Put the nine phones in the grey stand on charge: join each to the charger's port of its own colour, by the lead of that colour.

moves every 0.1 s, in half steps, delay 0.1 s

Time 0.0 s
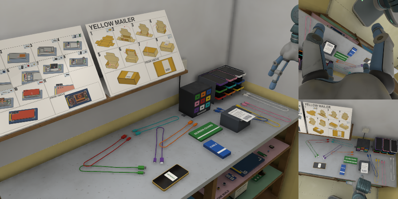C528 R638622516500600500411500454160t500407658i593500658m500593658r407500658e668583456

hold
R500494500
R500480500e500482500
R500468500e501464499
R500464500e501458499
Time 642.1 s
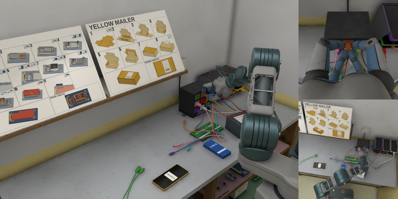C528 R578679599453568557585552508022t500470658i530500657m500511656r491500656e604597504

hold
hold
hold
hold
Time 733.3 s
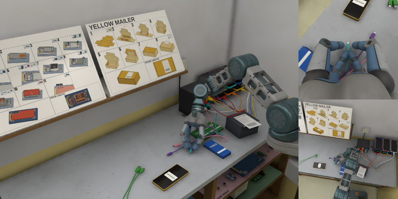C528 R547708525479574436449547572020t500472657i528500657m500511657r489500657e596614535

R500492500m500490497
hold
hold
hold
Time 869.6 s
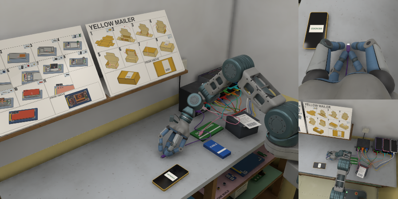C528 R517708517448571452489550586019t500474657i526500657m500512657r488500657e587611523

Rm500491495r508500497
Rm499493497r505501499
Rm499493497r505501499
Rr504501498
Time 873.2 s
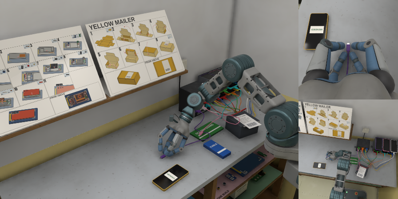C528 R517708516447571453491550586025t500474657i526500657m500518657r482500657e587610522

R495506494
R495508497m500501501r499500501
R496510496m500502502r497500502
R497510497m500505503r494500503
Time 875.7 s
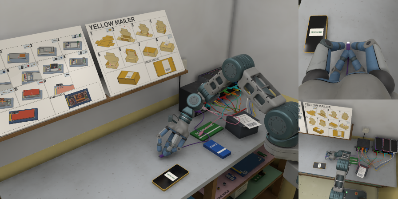C528 R516707515447571454491550586015t500474657i526500657m500508657r492500657e587610521

Rr510500495
Rm500489494
Rr511500494
hold
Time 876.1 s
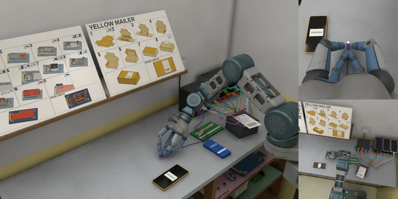C528 R516707515447571454491550586015t500474657i526500657m500509657r492500658e587609521

hold
hold
hold
hold
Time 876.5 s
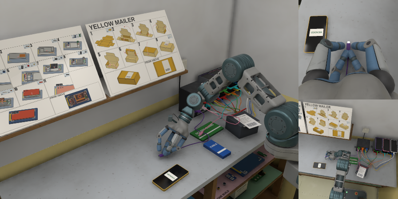C528 R516707515447571454491550586015t500474657i526500657m500509657r492500658e587609521

hold
hold
hold
hold
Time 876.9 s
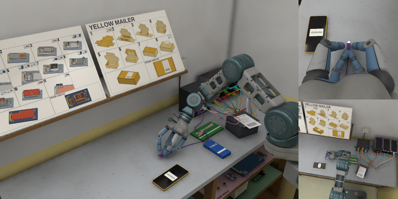C528 R516707515447571454491550586015t500474657i526500657m500509657r492500658e587609521

R501502499
hold
hold
hold
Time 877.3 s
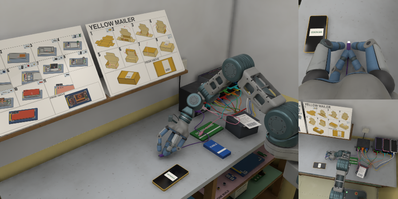C528 R516707515447571454491550586015t500474657i526500657m500509657r492500658e587610521

R481498485
R464498468
R456500459
R458500462
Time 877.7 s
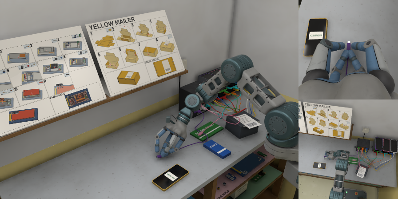C528 R512707512447571453491550586016t500474657i526500657m500509657r492500658e584610519

R460500464
R460502464
R465504470
R470502476
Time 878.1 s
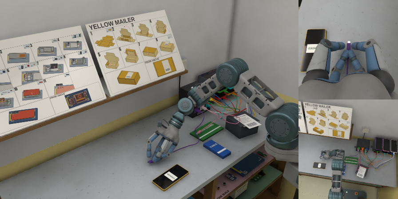C528 R503707504447571453491550586016t500474657i526500657m500509657r492500658e579611513

R482502486
hold
R500500500
Rm500489494
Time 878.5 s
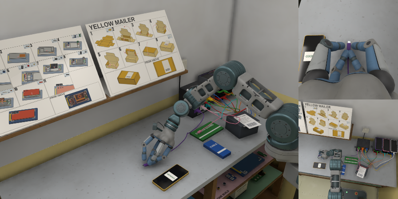C528 R499707500447571454491550586015t500474657i526500657m500508657r493500657e576613511

hold
Rm500493496r506500496
Rm500509500r491500500
hold
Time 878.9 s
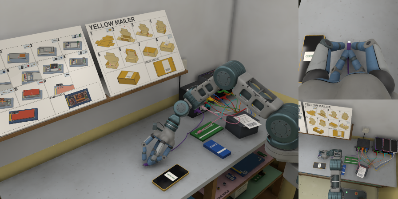C528 R499707500447571454491550586015t500474657i526500657m500508657r492500657e576613511

Rm500509500r491500500
Rm500507501r492500501
Rm500503500r496500500
Rr498500500
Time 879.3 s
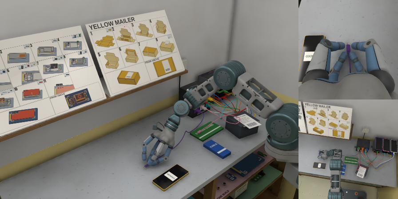C528 R499707500447571454491550586025t500474657i526500657m500518657r482500657e576613511

Rm500499500
Rr501500500
hold
hold
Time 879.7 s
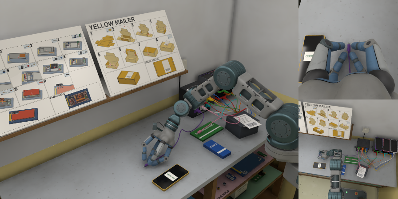C528 R499707500447571454491550586025t500474657i526500657m500518657r482500657e576613511

hold
hold
Rm500496500r504500500
hold
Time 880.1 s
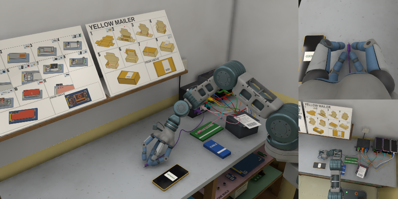C528 R499707500447571454491550586025t500474657i526500657m500518657r482500657e576613511

hold
hold
hold
hold
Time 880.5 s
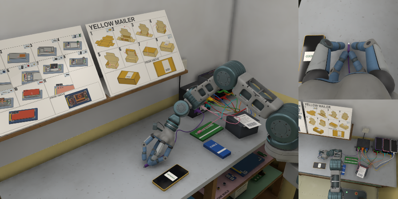C528 R499707500447571454491550586021t500474657i526500657m500514657r486500657e576613511

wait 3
R499502501500502500500
R497502503500504500500
R493502498
R491502492
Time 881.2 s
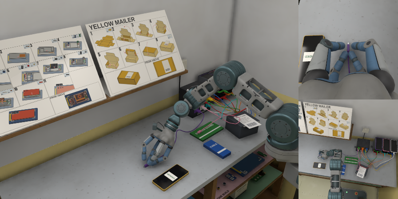C528 R499708501446571454492550586021t500474657i526500657m500514657r486500657e576613511

R487502488
R485500486
R482500486
R481500485m500500501r500500501
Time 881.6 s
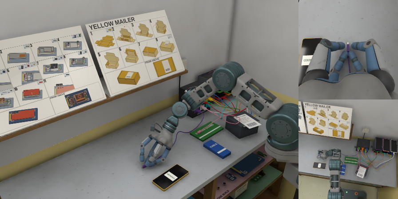C528 R496708498446571454493550586021t500474657i526500657m500514657r486500657e574614509

R485500486
R488500489
R492500494
hold
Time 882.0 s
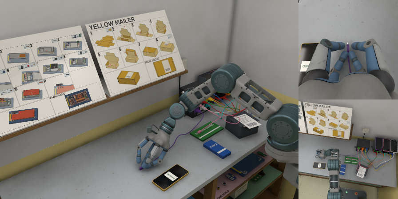C528 R493708496446571455493550586021t500474657i526500657m500514658r486500658e573614507

Rm500500499
Rr500500499
Rm500500498
Rr500500498
Rt500503500i497500500m500510500r490500500
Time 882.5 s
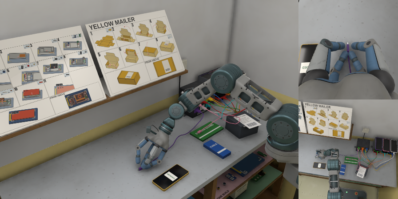C528 R493708496446571455493550586021t500474657i526500657m500514657r486500657e573615507

R501498501r489500500
Rm500508501r492500501
R503498503m500505501r494500501
R503498503m500504501r495500501
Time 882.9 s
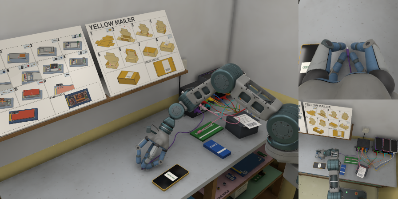C528 R493707496446571455493550586024t500477657i523500657m500520656r480500656e573614507

R504498504m500504502r495500502
Rm500504502r495500502
R501500501
hold
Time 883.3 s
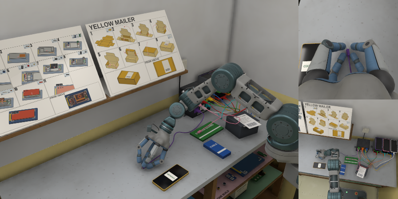C528 R493707496446571455493550586027t500477657i523500657m500523657r477500657e573614507

Rm500503501
hold
hold
R509494508504488504500
R516488515509476508500
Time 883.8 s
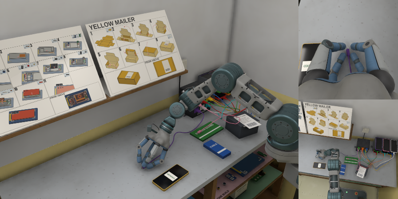C528 R493707496446571454492550586027t500477657i523500657m500523658r477500657e574614507

R518488514517480517500m500501500r498500501
R514496504521492524500m500498499r502500499
R510500496523498525500r503500499
R507502499523500523500
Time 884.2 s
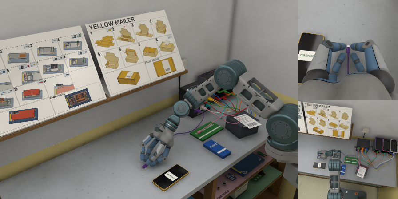C528 R497705499441569457476536590028t500477657i523500657m500524658r475500658e576611508

R503504500515502514500m500499500
R501504499
hold
R501502501
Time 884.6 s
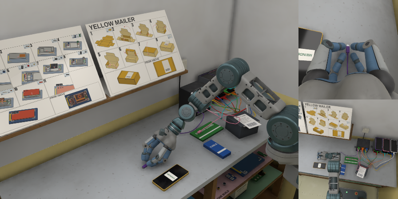C528 R497706499435567464474526593027t500477657i523500657m500523657r477500657e578608506

hold
hold
Rt500497500i503500500m500493500r507500500
hold
hold
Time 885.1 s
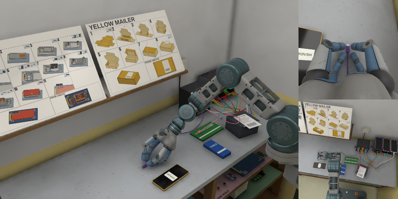C528 R497706499436567464474526593026t500476657i524500657m500521658r479500658e578608506

Rr503500500
hold
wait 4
R500504500
R499508499
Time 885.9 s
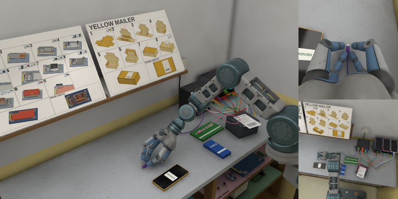C528 R497706499436567464474526593023t500474657i526500657m500516658r484500658e578608506

R499508499
R499506499
hold
hold
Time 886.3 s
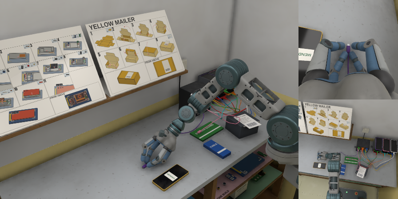C528 R497707499436567463474526593023t500474657i526500657m500516658r485500657e577609506

Rr498500501
Rr497500501
Rr496500502
Rr495500502
R500500500499498499500r494500503
R499500501492498491500r494500503
R496502504485498484500r494500503
R494504505483498481500r494500503
